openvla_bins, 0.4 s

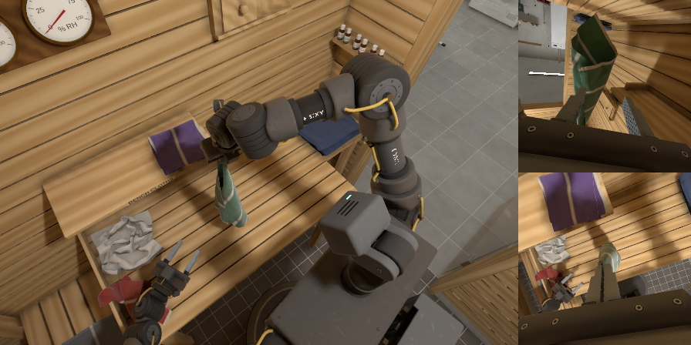R -98 -44 795, -18 26 95, 87 -40 28, 2. L -239 257 987, 47 -77 42, -88 -41 23, 60. Base. Camera 1189, 2 -53 -85

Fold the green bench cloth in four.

135 122 135 123 161 177 5 143 127 138 132 123 115 138 128 128 128
